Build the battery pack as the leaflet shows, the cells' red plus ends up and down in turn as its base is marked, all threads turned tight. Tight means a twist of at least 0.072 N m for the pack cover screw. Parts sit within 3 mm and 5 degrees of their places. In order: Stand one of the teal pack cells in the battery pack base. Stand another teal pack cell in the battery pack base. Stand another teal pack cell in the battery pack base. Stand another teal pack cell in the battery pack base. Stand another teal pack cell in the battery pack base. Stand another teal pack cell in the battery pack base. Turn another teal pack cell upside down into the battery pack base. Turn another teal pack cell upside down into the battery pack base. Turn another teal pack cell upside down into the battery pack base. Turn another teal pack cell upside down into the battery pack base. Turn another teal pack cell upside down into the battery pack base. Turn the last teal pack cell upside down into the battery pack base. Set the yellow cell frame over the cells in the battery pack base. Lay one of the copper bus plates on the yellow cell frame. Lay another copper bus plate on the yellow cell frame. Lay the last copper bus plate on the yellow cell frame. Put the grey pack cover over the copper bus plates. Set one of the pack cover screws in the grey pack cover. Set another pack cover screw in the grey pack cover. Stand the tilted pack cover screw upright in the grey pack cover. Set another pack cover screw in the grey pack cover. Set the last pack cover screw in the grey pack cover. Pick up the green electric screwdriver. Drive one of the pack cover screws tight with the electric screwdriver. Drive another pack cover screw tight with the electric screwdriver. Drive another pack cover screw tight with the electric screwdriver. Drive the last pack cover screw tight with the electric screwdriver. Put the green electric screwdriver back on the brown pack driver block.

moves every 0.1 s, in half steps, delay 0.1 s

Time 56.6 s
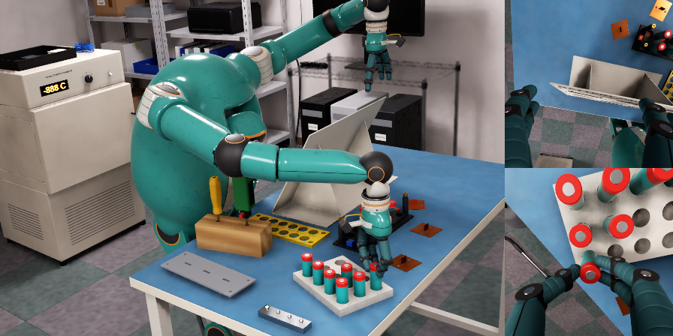C521 R556680563500600500468500595017t500482645i512516646m488517647e483617581 L586617721500600500449500414126t500575645i512426647m488426647e562582788

R502414509t500514495i500490497m500488496
R499418531500502500500t500515494i500489496m500487495
R496434557t500516493i500488495m500486494
R493462579500504500500
R493484594m500486495
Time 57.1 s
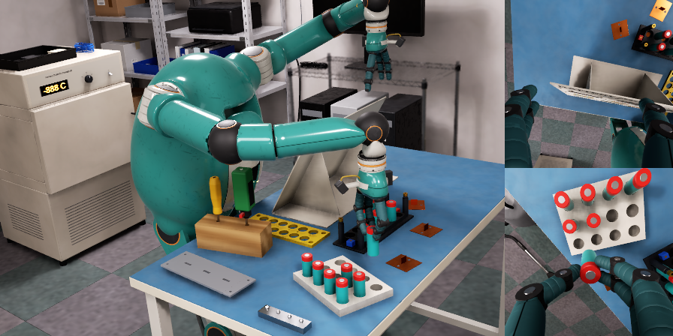C521 R555661572500600500469500595016t500483645i512515646m488517646e481608578 L586617721500600500449500414126t500575645i512426647m488426647e562582788

R492500600502504501500
R492500600502504501500
R492498600502504501500
R492498600502504501500
R494498600
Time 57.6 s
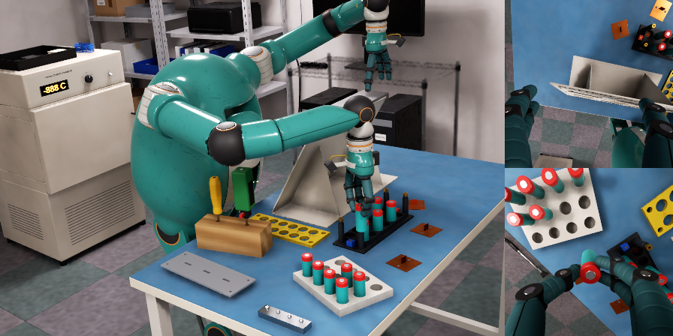C521 R553660599500600500473500596016t500483645i512515646m488517646e481609578 L586617721500600500449500414126t500575645i512426647m488426647e562582788

R494500598502504501500
R493500596
R493504590502504501500
R493512567
R496518543
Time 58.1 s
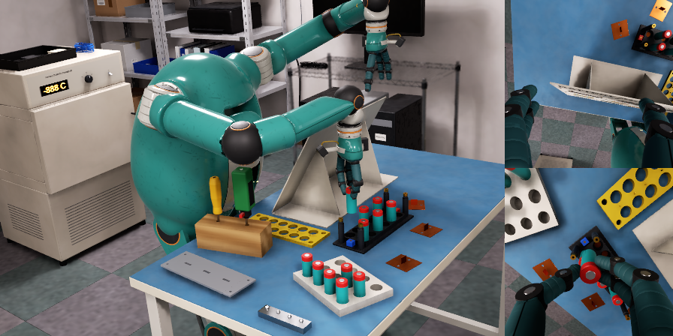C521 R550661626500600501476499597016t500483645i512515646m488517646e489612584 L586617721500600500449500414126t500575645i512426647m488426647e562582788

R499512518
hold
R500500500
hold
R500502500
R500516500
R498534499502500499500
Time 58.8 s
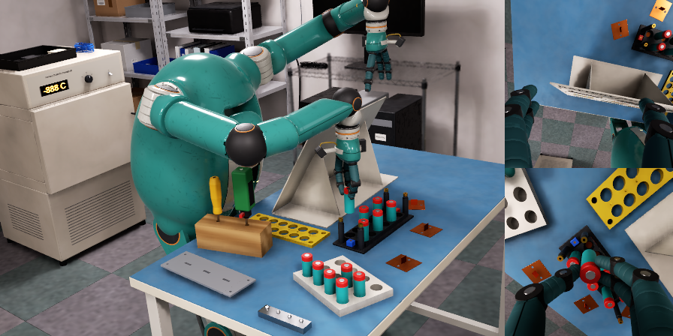C521 R550663629500600501476499597016t500483645i512515646m488517646e490613585 L586617721500600500449500414126t500575645i512426647m488426647e562582788

R498546499
R499552498
R500550500
R500544500
R500528500
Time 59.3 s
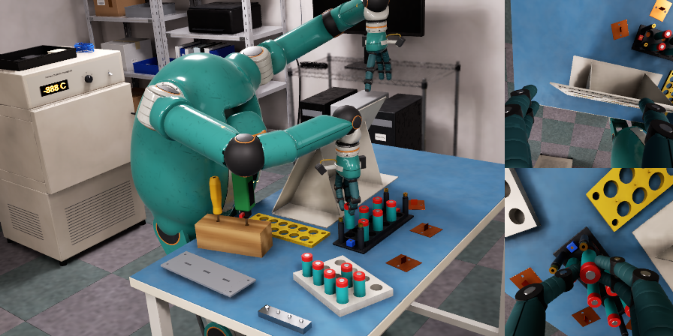C521 R550676629500600503476498597016t500483645i512515646m488517646e488621585 L586617721500600500449500414126t500575645i512426647m488426647e562582788

R498518499
R500510500
R500510500
hold
R500502500
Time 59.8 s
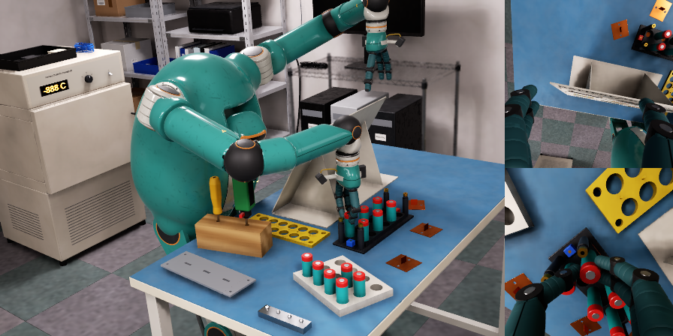C521 R550681629500600503476498597016t500483645i512515646m488517646e488622585 L586617721500600500449500414126t500575645i512426647m488426647e562582788

hold
hold
R500506500
R500512500t500512495i500491497m500489496
R500510500t500504499i500497499m500496499
Rt500499500i500501500m500501500
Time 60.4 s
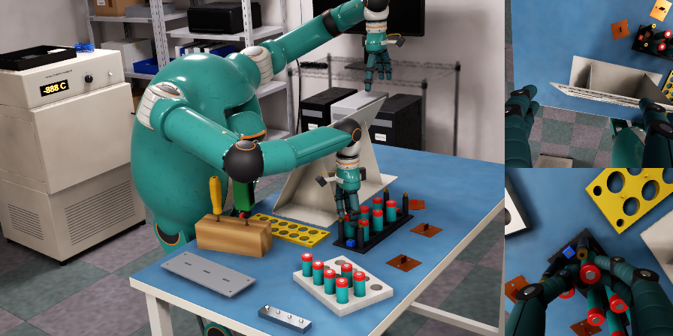C521 R550682629500600502476498597016t500483645i512515646m488517646e488623586 L586617721500600500449500414126t500575645i512426647m488426647e562582788

Rt500498500i500502500m500502500
Rt500497500i500503500m500503500
Ri500503500m500503500
Rt500498500
Ri500503500
R500496500t500499500m500501500
R500478500t500499500
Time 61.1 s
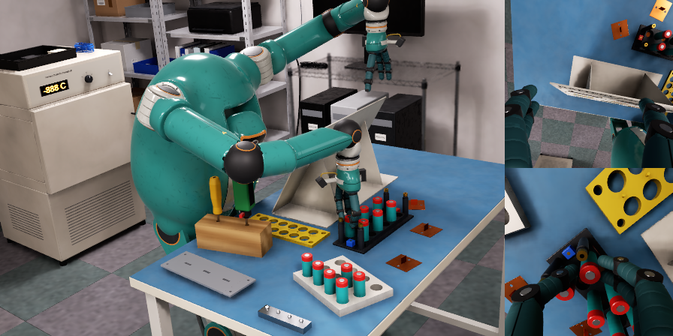C521 R550683629500600503476498597026t500478645i512520646m488521647e488623586 L586617721500600500449500414126t500575645i512426647m488426647e562582788

R497458497t500499500i500502500m500501500
R486444477500506500500t500499500
R471444456499510502500
R455464433498514501500
R443486417498518499500
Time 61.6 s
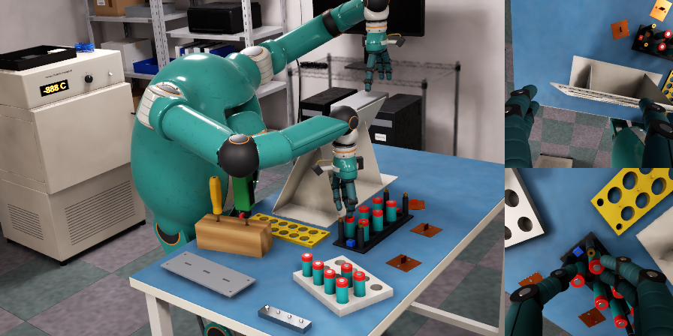C521 R547672624500600502480498598028t500477645i512523646m488522647e484618581 L586617721500600500449500414126t500575645i512426647m488426647e562582788

R439498409500520500500
R439498409499520502500
R440498412499520502500
R440500412498520501500
R442504414498518501500
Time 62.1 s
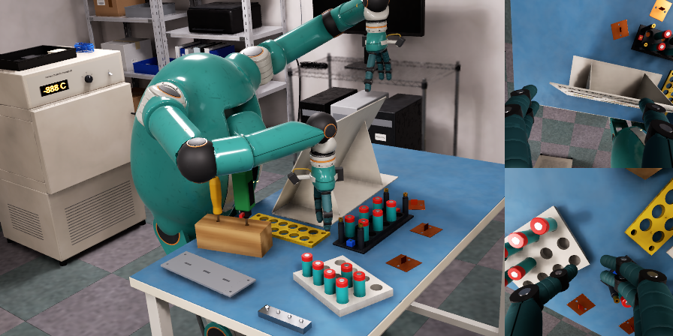C521 R529670598500600501500499600028t500477645i512523646m488522647e457613567 L586617721500600500449500414126t500575645i512426647m488426647e562582788

R446510422499516502500
R462526443500512500500
R482536470500506500500
R495524490
hold
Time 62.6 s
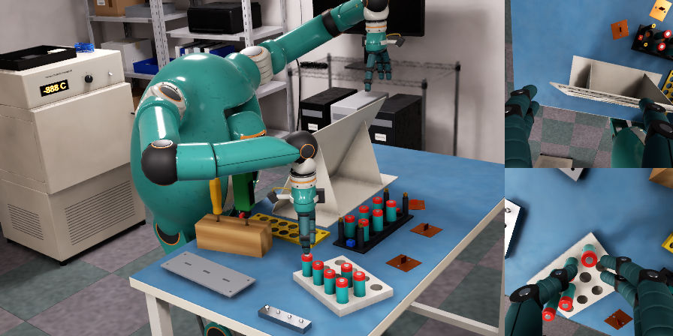C521 R519675583500600501511499599028t500477645i512523646m488522647e446613565 L586617721500600500449500414126t500575645i512426647m488426647e562582788

hold
R500500500
R500502500 L499500498t500496500i500504500m500504500
R499510502 L498496491493498504500t500488500i500512500m500512500
R499520504 L495492480485496508500t500488500i500512500m500512500
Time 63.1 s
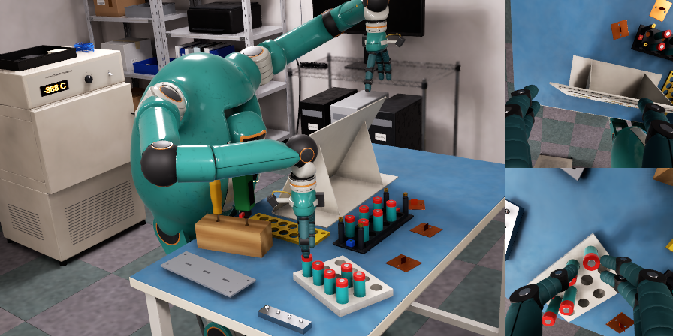C521 R519677583500600501511499599028t500477645i512523646m488522647e446613565 L585616720499600498449498414121t500570646i512432647m488432647e562582788

R499524504 L492488469478496512500t500490500i500511500m500511500
R499524502 L491484458470494516500t500493500i500511500m500511500e496498505
R500522500 L490482455467492520500t500495500i500511500m500511500
R500520500t500504500i500496500m500495500 L490482455467492520500t500495500i500511500m500511500
R500512500498502499500t500505500m500494500 L490482455468492518500t500494500i500511500m500511500
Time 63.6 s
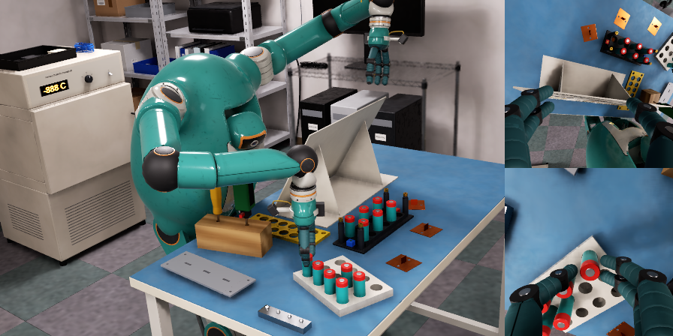C521 R519683583500600501511499599027t500478645i512522646m488521647e446616565 L583612709485595472457468416090t500557646i512450647m488450647e562582789

Rt500505500i500496500 L490482455466492517500t500492500i500511500m500511500
R500500500500500500500t500505500i500496500m500494500 L491482454465494519500t500491500i500511500m500511500
Rt500499500i500496500m500499499 L491484454467494520500t500491500i500512500m500512500
R500500500t500499500i500495500 L489486453467492520500t500491500i500512500m500512500
Rt500505498i500498499m500495498 L488484455466492517500t500491500i500512500m500512500
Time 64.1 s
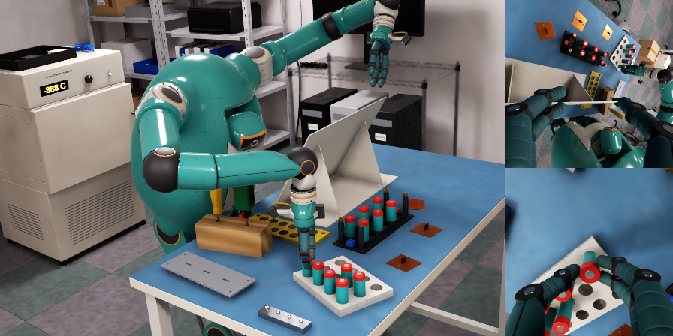C521 R519683583500600500511500599020t500480646i512517647m488518647e447617566 L580607697473579446470439427064t500546646i512465647m488465647e562585790

Rt500513496i500496498m500491498 L488484455466492517500t500492500i500506500m500506500
R500496500t500516494i500493497m500489497 L489484453467494520500t500489500i500505500m500505500
R500478500t500513495 L491486454467494520500t500488500
R500456500i500492497m500488496 L491486454465492519500t500498499i500503499m500503499
R504428501502500499500 L488484455465492519500t500494498i500507498m500507498
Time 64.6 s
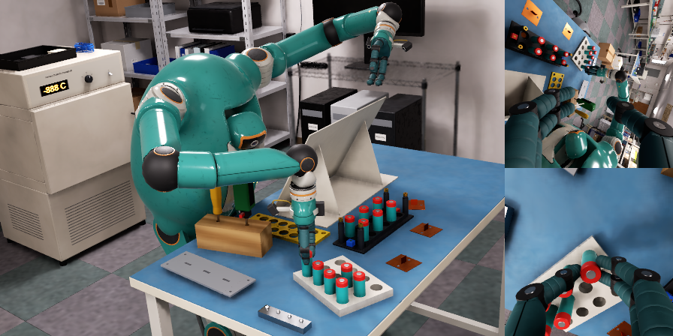C521 R519680583500600500511500599017t500483645i512517646m488517647e446616565 L576602683466553422487416448039t500530646i512475647m488475647e562590792

R506408508504500499500t500512495i500491497 L486484454468492518500t500497499i500502499m500502499
R514400517512500495500t500514494i500490496m500487495 L487486452468492518500t500490498i500505499m500505499e508528494
R523406530523500492500t500516494i500488496m500485495 L489488451465494519500t500487497i500507498m500507498e508532494
R531422538530500490500t500517493m500485494 L489486453467494520500t500501501i500498501m500498501e512544487
R536436542532500489500 L489488453470492518500t500504502i500494502m500494502e513554485
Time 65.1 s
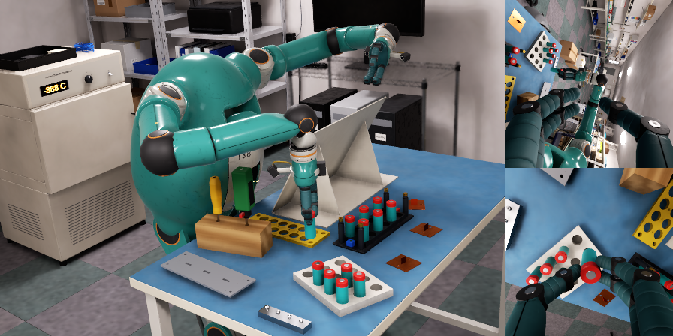C521 R523654589506599515511484598016t500483645i512516646m488517647e447606565 L573597669465517408508402479021t500520643i512482645m488482645e565600790

R535446544534500489500 L490492462475494516500e513550483
R535448544534500489500 L493492475481496509500
R535450544535500487500 L496496486490498505500i500499500m500499500
R537446544535500487500
R535450544535500487500
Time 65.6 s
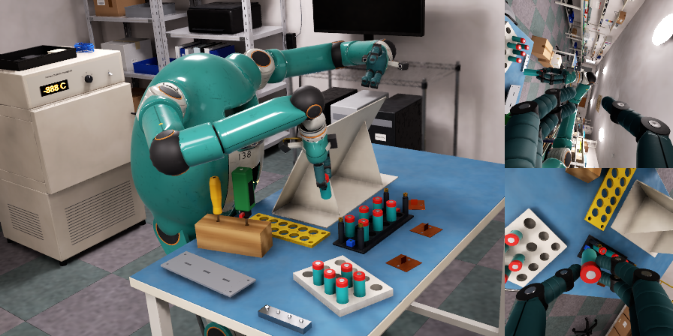C521 R533639602516587546508453588016t500483645i512516646m488516647e453608566 L571595662467500406517402494033t500525645i512476647m488476647e567608787

R537450546535500487500
R535450546535500487500 L500500500
R537450546535500487500
R535452544535500487500
R535450544535500487500
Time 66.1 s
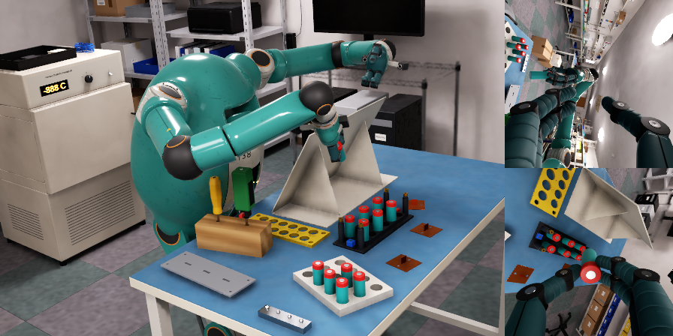C521 R543625616525565571500426568016t500483645i512516646m488516647e459613568 L571595662467500405517402494033t500525645i512476647m488476647e567608787

R537450546534500489500
R536452548534500489500
R537450546535500487500
R537450546535500487500
R537450546535502487500
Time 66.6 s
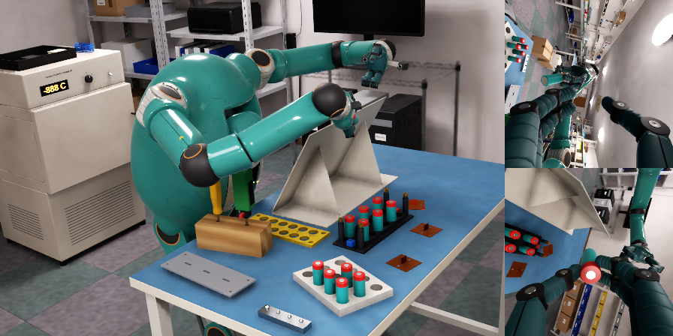C521 R553611627530539587492410543016t500483645i512516646m488516647e466618571 L571595662467500406517402494033t500525645i512476647m488476647e567608787

R537454546535502487500
R535452546535500487500
R535454546532500489500
R529462536526500491500
R519474526519500493500
